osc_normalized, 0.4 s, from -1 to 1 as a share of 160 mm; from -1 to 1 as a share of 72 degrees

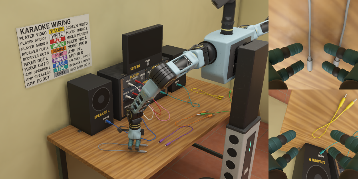R 291 -486 192, 26 15 -95, -50 87 0, 57, tips 19 -37 119, 19 37 119, -19 37 119, -19 -37 119. L 255 499 16, 0 0 -100, 57 -82 0, 31, tips 19 24 109, 19 -24 109, -19 -24 109, -19 24 109. Base. Camera -711 1559 1015, 61 -67 -41, -74 -67 -1

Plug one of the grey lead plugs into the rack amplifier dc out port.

[0.000, 0.000, 0.000, 0.000, 0.000, 0.000, -0.02, 0.000, 0.000, 0.000, 0.000, 0.000, 0.000, 0.000, 0.000, 0.000, 0.000, 0.000, 0.000, -0.028, 0.028, -0.116, 0.004, -0.005, -0.006, 0.73, 0.000, -0.029, 0.000, 0.000, 0.027, 0.000, 0.000, 0.027, 0.000, 0.000, -0.026, 0.000, 0.000, 0.000, 0.000]
